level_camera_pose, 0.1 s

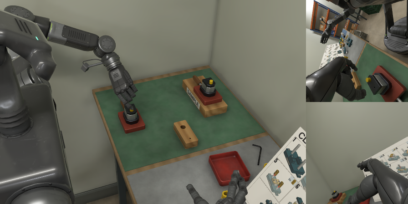R 150 675 507, 1 13 99, 93 -36 4, 96, tips 15 -12 123, 21 106 124, 4 106 125, -13 107 122, -28 104 102. L -85 823 995, 45 89 6, -17 2 99, 39, tips 15 -9 125, 15 -84 126, 7 -43 74, -10 -40 66, -21 -39 59. Base. Camera 955, 0 64 77, 100 0 0
R537669377501513599593464504096t500500500i500500500m500500500r500500500l500500500 L479706499545589506483502599039t500500500i500500500m500500500r500500500l500500500 B500500500

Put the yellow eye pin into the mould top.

L475699494545589506484502599039t500501500
